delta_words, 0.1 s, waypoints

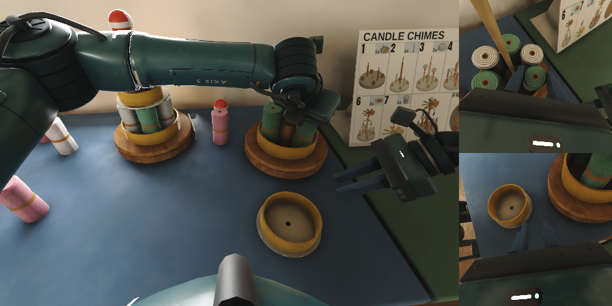R 227 325 257, -69 71 14, 20 0 98, 26. L 182 255 395, 46 71 54, 75 1 -66, 45. Base. Head 1 43. Camera 394, 0 68 73, 100 0 0

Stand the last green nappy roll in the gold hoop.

R right 0 L down 1 ccw 1 open 10 B500500500 E497499
